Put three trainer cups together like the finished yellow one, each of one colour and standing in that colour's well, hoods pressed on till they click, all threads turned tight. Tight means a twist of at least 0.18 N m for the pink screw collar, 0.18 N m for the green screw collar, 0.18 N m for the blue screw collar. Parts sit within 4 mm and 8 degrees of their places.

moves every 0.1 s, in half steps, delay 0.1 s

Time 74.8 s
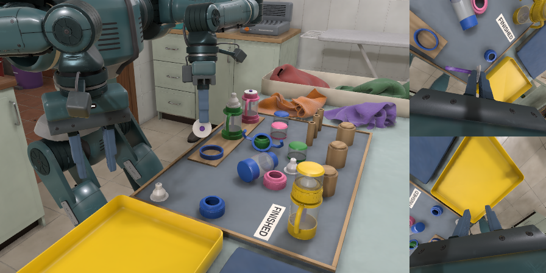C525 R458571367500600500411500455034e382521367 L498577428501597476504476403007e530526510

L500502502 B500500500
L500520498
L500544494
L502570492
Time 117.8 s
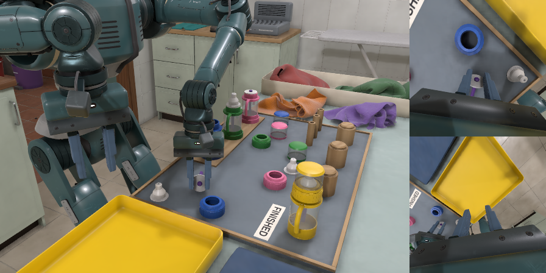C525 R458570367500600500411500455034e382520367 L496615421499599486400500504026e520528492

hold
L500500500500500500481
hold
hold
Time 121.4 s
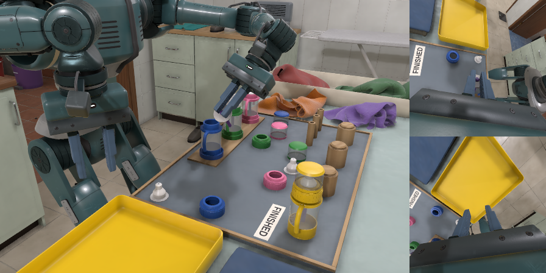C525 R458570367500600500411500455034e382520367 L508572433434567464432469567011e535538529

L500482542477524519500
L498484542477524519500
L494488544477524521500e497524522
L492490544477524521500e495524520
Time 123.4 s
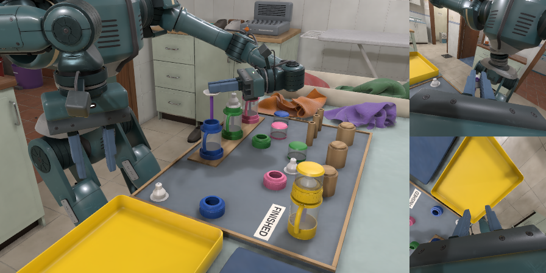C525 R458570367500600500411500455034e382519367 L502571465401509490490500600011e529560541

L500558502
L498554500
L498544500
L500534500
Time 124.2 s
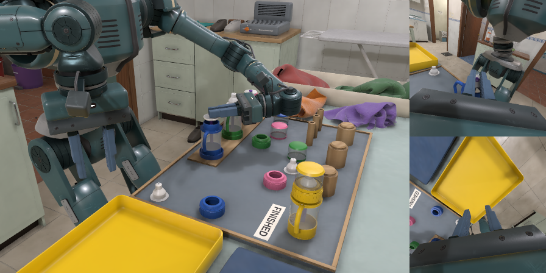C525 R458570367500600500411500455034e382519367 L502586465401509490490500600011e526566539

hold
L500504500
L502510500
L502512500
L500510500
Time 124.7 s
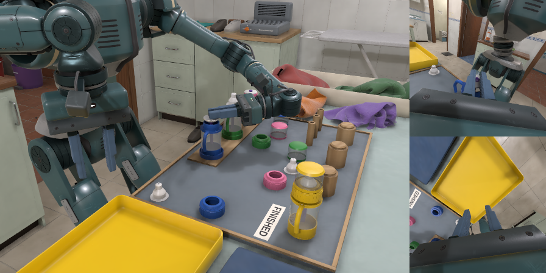C525 R458570367500600500411500455034e382519367 L502588465401510490490500600011e526566538

L500508500
L500506500
L500504500
L500502500500500500519e504494498
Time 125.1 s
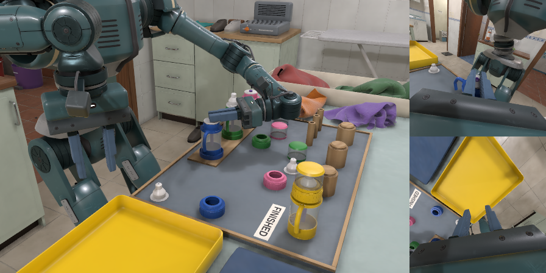C525 R458570367500600500411500455034e382519367 L502589466401510490490500600011e526567538

hold
hold
hold
hold
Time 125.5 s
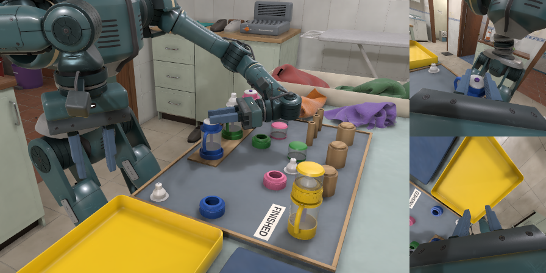C525 R458570367500600500411500455034e382519367 L502589465401510490490500600030e526566538

hold
L500492500
L500482500
L500470500
L500464500502500500500
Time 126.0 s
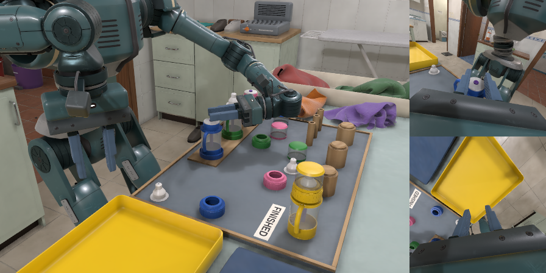C525 R458570367500600500411500455034e382519367 L502586466401510490490500600030e527565539

L508472496504500494500
L518486491507498484504
L529494487509496476500
L537494486511496470500
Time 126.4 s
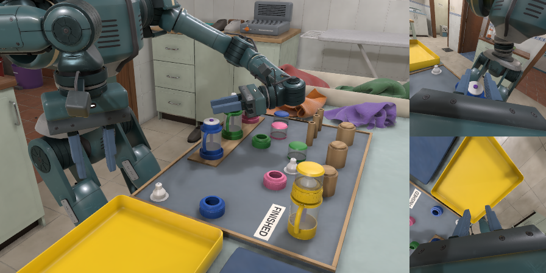C525 R458570367500600500411500455034e382519367 L506582464403520490489496599034e529560538

L543494484513494467500
L543494482515492467500
L543496480513492467500
R500500502 L543498480513492467500
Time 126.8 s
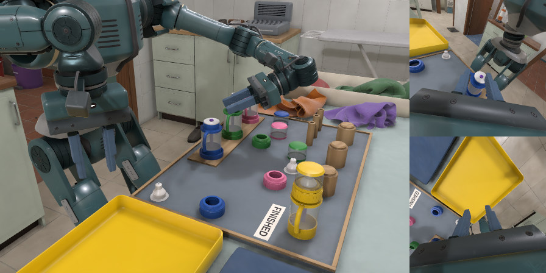C525 R458570367500600500411500455034e382519367 L515581460411545488482489598034e533551535

R503500512 L543502480513490467500
R509504528 L543506480513488467500
R518522551 L545510480513488467500
R523540565 L543514478513488467500
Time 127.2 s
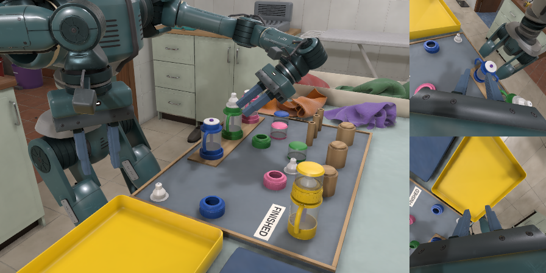C525 R460572373500600500411500455034e385518366 L525582456427567488470484594034e534543532

R525550573 L541518476513488467500
R525552577 L539526476513488467500
R525554579500500500500 L537534474511488466500e499478476
R525554579 L537542474511488466500e497482472
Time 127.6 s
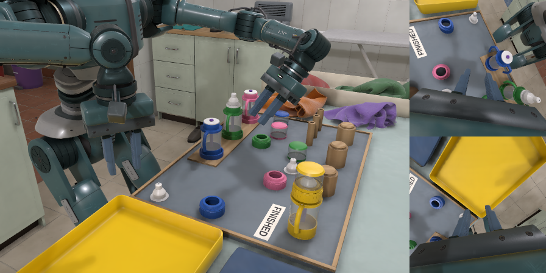C525 R465584390500600500411500455034e395517364 L533587450447584490458484589034e535538526

R525552579 L537548474511488466500
R525552579 L537552476511488466500
R527554577e590502506 L541552480512490464500
R525554575 L545550484510492464500
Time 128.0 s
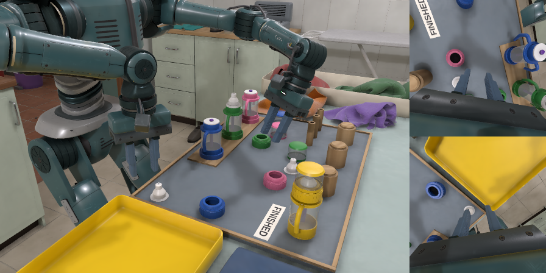C525 R470596407500600500411500455034e414517364 L542598445471595495447488584034e533537519

R519550559 L550540490508494464500
R512542541 L556528496507494466500
R507524520 L550514500505496472500
R502510504 L540506502503498478500
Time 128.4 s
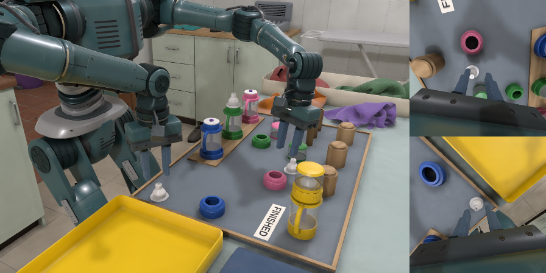C525 R473605417500600500411500455034e426520367 L553605444494600500442497581034e532536515

L522500503
hold
R500500500
hold
hold
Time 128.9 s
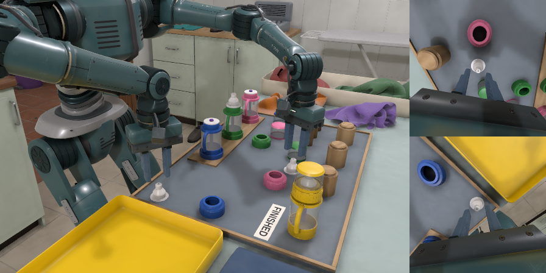C525 R473605417500600500411500455034e425521366 L556605445499600500441500581034e532536514

L500526502500500498500
R500502500 L502550504
R500508506 L502542504
R500516510 L502518502500500500475
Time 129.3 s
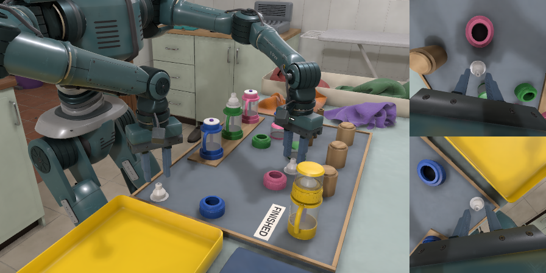C525 R473606417500600500411500455034e426521367 L556612445500600500441500581034e531539514

R500526508 L500506500
R502532502
R500526500
R500514500
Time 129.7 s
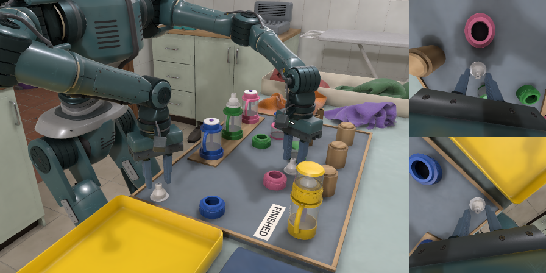C525 R473611418500600500411500455034e428524367 L556613445500600500441500581026e531540514

R500506500
hold
hold
R500500500500500500475
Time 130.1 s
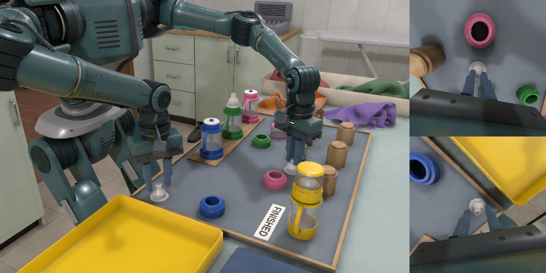C525 R473612418500600500411500455034e429525367 L556613445500600500441500581014e531540514

hold
hold
hold
hold
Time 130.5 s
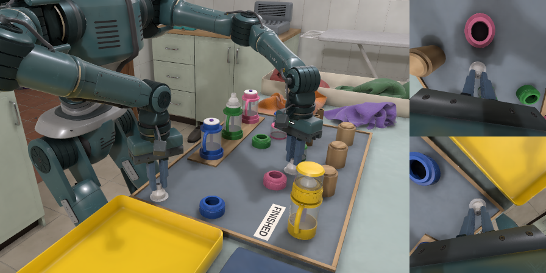C525 R473612418500600500411500455014e429525367 L556613445500600500441500581014e531540514

hold
L500496500
L500482500500496500500
L498464504500490500500
L495444516500480500500
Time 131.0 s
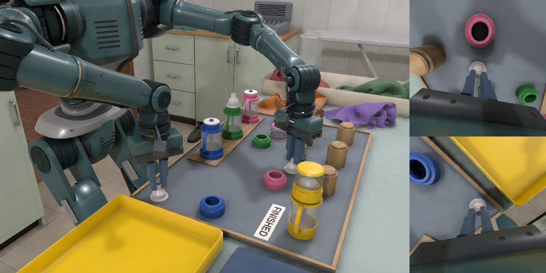C525 R473612418500600500411500455014e429525367 L556610445500600500439500579014e532538515

R500496500 L493432530500472500500
R502478502 L490434548500468500500
R504456506e500470502 L487444564500466500500
R513432521 L485458575502464500500
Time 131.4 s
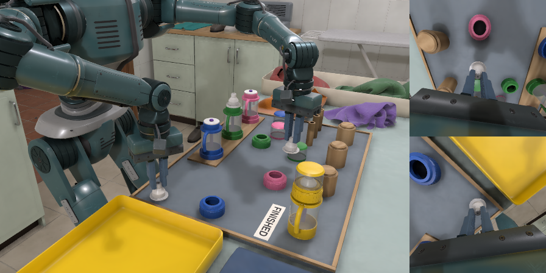C525 R473610418500600500411500455014e428524367 L555598451501600500426501567014e535531524

R524418537 L482468581500464502500
R540424556 L482476583500464502500
R549436572 L482478585500464500500
R555452580 L480480585502466500500
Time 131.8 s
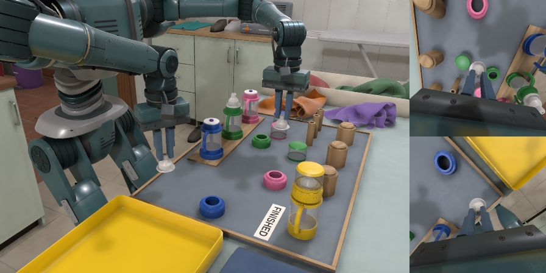C525 R480593428500600500411500455014e439514373 L551590471501600500409501542014e537526548

R558460585e587476560 L480480585502466502500e488482584
R558466587e583474568 L482482585500466502500
R560466589e577480571 L482482585500464500500
R558466589e571490573 L482480585500464500500
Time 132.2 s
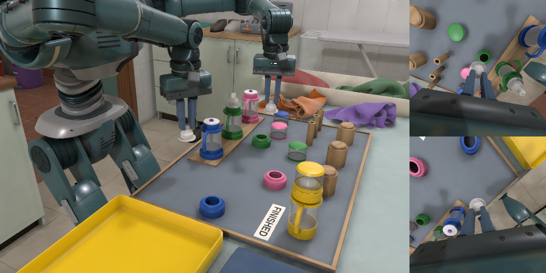C525 R492584447500600500411499455014e457509387 L546585490500600500401500517014e532523566

R556468583 L482478583500466500500
R549482570 L482480585502466500500
R536496554 L482482585502466500500
R519502529 L482480583500464500500
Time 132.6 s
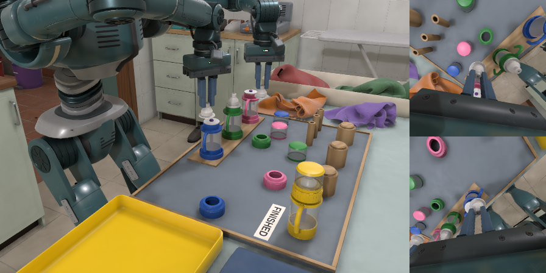C525 R503579464500600500411500455014e468508401 L542581509501600500401501490014e524523584

R506504508 L480482581500466502500
L483494567500472502500
L490504550502478500500
L497506526502488500500
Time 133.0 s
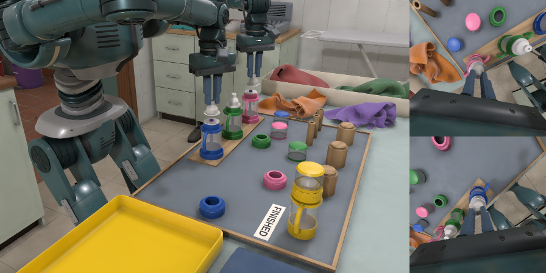C525 R505579466500600500411500455014e469509402 L538578525500600500406500467014e513524597

L500506508
hold
hold
hold
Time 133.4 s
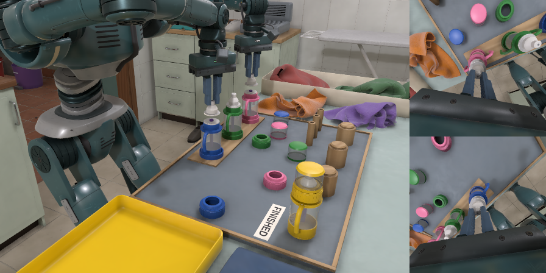C525 R505579466500600500411500455014e469509402 L538579527500600501407500464014e512525597

R500520502 L500522502
R498536502 L500542504498502500500
R498532502 L500536504
R500516502 L500518502
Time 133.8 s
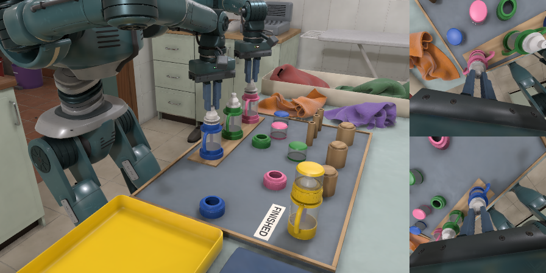C525 R504584467500600500411500455014e469511402 L538585527500600500407500464014e512526598

hold
R500502500498500500516 L500504500500500500516
hold
hold
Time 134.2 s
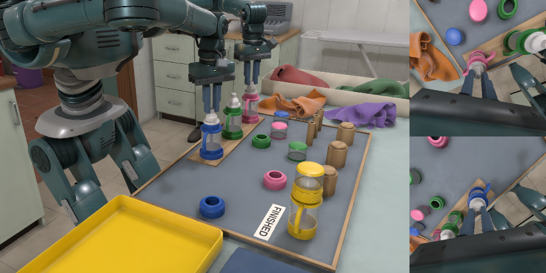C525 R504585467500600499411500455024e470512403 L538586527500600500407500465027e512526598

hold
R500496498 L500496500
R500480498 L500482500
R498464494 L500468496500496500540
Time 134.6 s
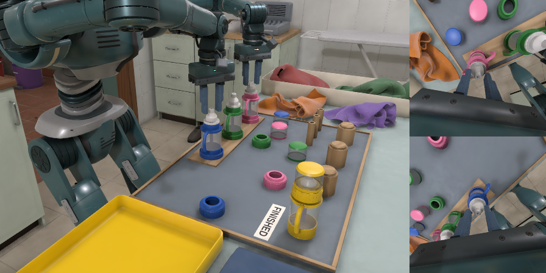C525 R504584467500600499411500455030e470511403 L538585527500600500407500465030e512526598

R484458465 L501470472500484500540
R469462433 L504484448500472500540
R462468412e435478427 L505498430500466500533
R458474408e425482427 L505506426500464500500e549488438
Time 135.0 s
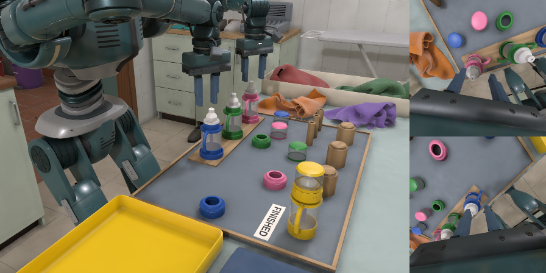C525 R499575454500600499411500455030e460506391 L539581517500600500414500448061e519524591

R456476408e419492428 L505510428500464500500e547488434
R456478406e415496434 L505510428500464500500e541492434
R456478406e411498440 L505512426500464500500
R458482410e412500450 L505516428500464500500
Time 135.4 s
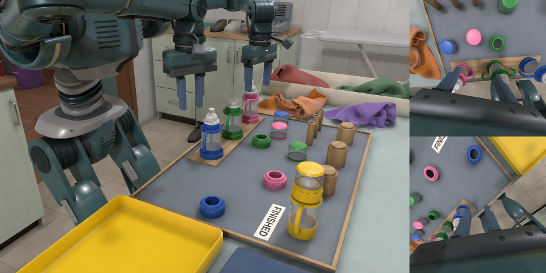C525 R490570433501600500411500455030e441505377 L540583501500600500432500427076e528522576

R467494430500500502500 L505524430498464500500
R480508457 L505534436498464500500
R491508480 L504546446500464500500
L504556456500462498500
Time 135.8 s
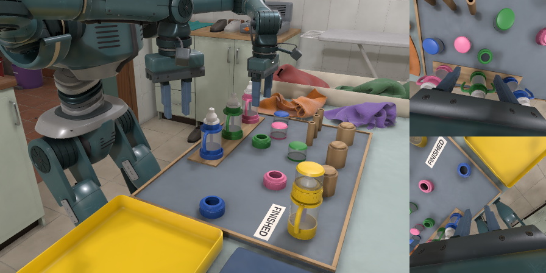C525 R485570422500600500411500455030e431507371 L541591487500600500454500411076e534525562

R500500498 L503564470498464498500
L501568484498466500500
L500560494500470500500
L500548498500478500500
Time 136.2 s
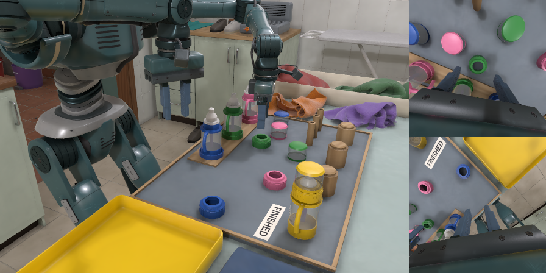C525 R485570422500600500411500455030e431507371 L542605483500600500479500402076e535531556

L500528500500488500500
L500510500
L500502500
hold
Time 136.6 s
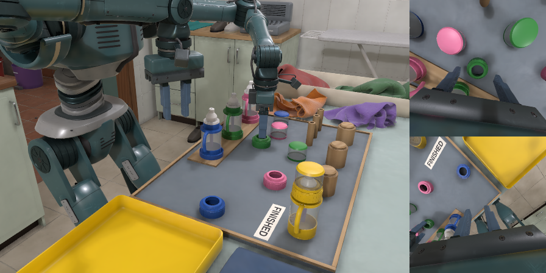C525 R485570422500600499411500455030e431507371 L542608483500600500484500401076e535533555

hold
hold
L500516500
L500534502
L500540502
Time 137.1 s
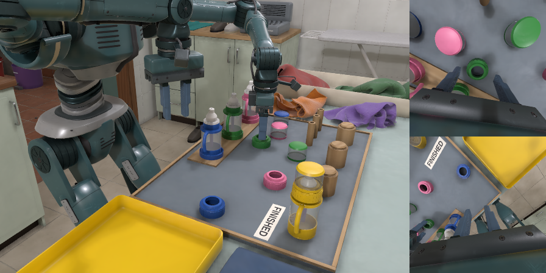C525 R485570422500600499411500455030e431507371 L542612483500600500484500401076e535535555

L500536500498500498500
L500526500
L500514500
L500506500
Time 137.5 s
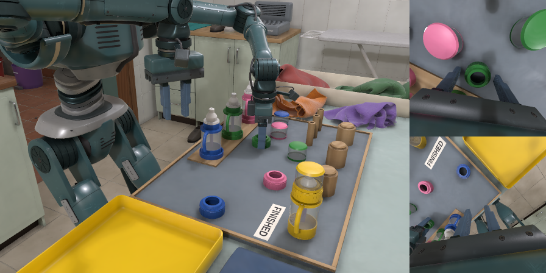C525 R485570422500600499411500455030e431507371 L542618483501600500484500401076e535538555

hold
hold
L500500500500500500469
hold
hold
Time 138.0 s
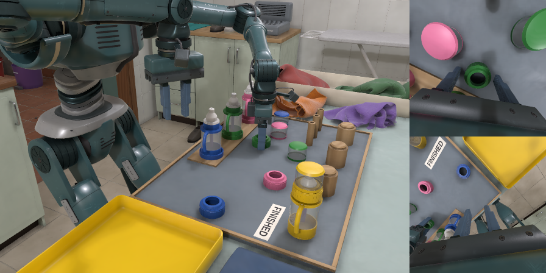C525 R485570422500600499411500455030e431507371 L542618483501600500484500401068e535538554

hold
hold
hold
L500496500
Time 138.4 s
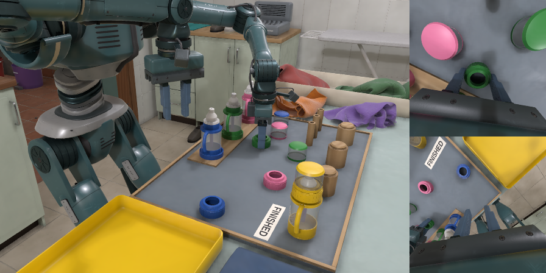C525 R485570422500600499411500455030e431507371 L542618483501600500484500401054e535538554

L500484500
L500468500
L500444500e502470508
L500424500e502460508
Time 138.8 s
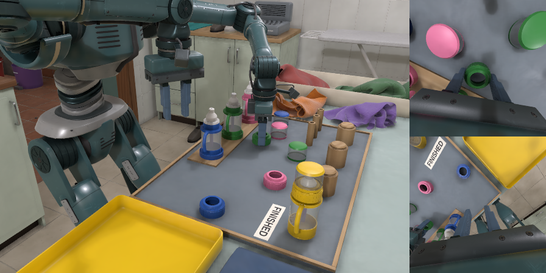C525 R485570422500600499411500455030e431506371 L542613483500600500484500401054e535534556

L500412500e502456508
L498406502
L492404506
L481408511
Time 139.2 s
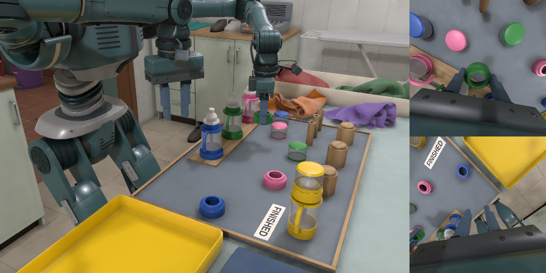C525 R485570422500600500411500455030e430507371 L541593483501600499484500401054e535525559

L465422522
L446438534
L434460543
L428480547
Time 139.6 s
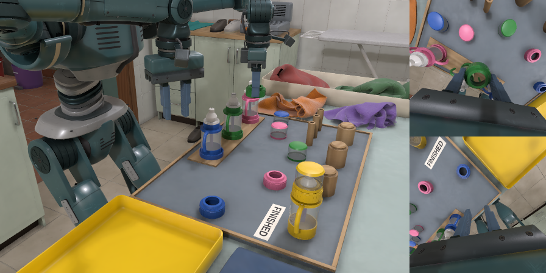C525 R485570422500600500411500455030e430507371 L532577489501600499484500401054e532520566

L442504538
L463522524
L481522511
L494512504
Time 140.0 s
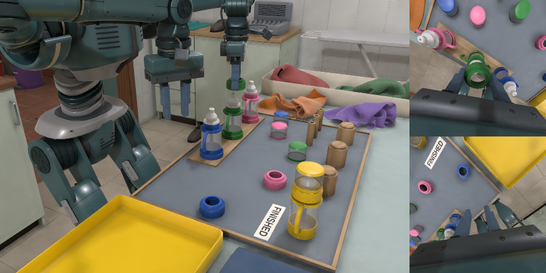C525 R485570422500600500411500455030e430507371 L521579496501600500484500401054e530521571

hold
hold
hold
L500520500e500498498
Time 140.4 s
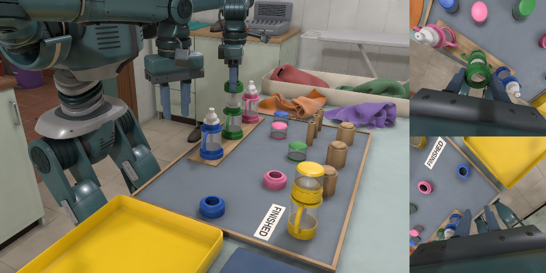C525 R485570422500600499411500455030e430507371 L521580496500600500484500401054e530522571

L498540502e502510500
L498546502e502518500
L500546500
L500540500
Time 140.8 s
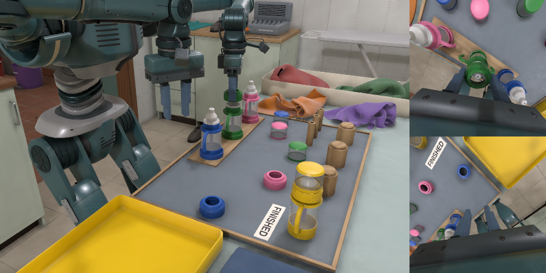C525 R485571422500600499411500455030e431507371 L521589497500600500484500401054e531525571

L500530500
L500522500
L500514500500508502500
L500514502500546502500
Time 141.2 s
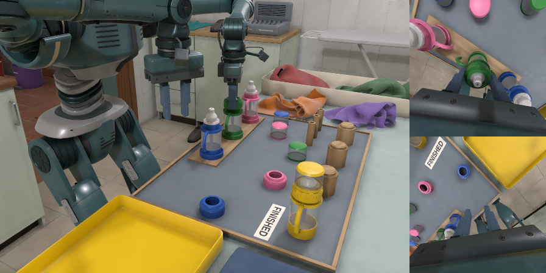C525 R484570422500600499411500455030e431506371 L521592496501600500482500402054e531526571

L498514502500588502500
L498514502502608500500e500498498
L498514502502612500500e502498498
L498514502502612502500e500498500
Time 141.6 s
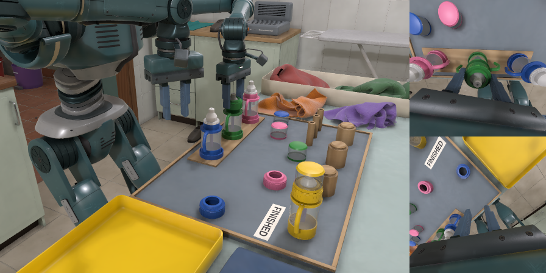C525 R484570422500600499411500455030e431506371 L521593496501600500421500438054e531525570

L498514502502612502500
L498514502502612502500
L498514502502612502500
L498514502502612500500
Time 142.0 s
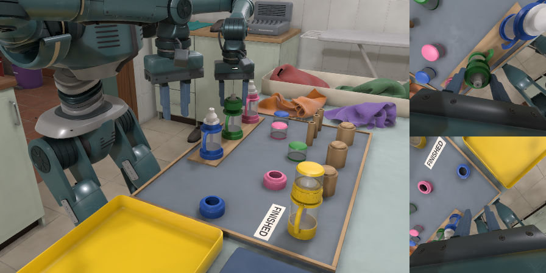C525 R484570422500600499411500455030e431507371 L521593496500600500401500517054e531525570

L498514502502612500500e502496500
L500514502502614502500e500494498
L500514502502614502500e502498498
L498514502502612500500e500504498
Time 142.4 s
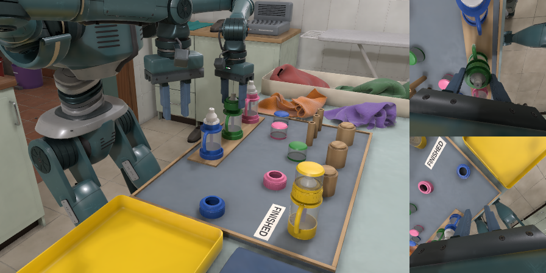C525 R484570422500600500411500455030e431507371 L521593496500600500447501585054e531524570

L498514502502612500500e502500500
L498512502502612502500e500504496
L498514502502612502500e502500498
L498512502502612502500e500502498
